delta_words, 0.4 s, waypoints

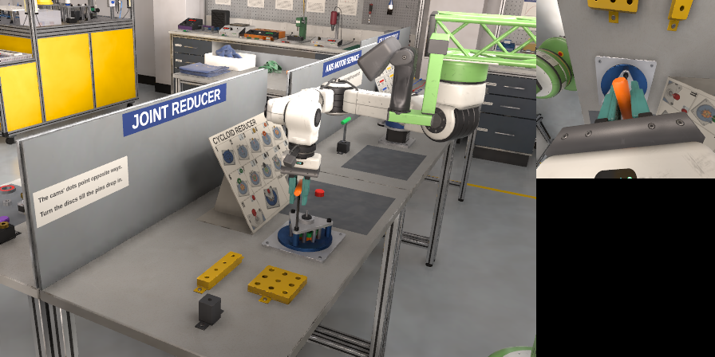R 103 563 1304, 0 100 0, -98 0 21, 21. Base. Camera 1570, 2 36 93, 100 -4 0

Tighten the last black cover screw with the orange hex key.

R left 3 away 3 cw 49 close 21 B500500500
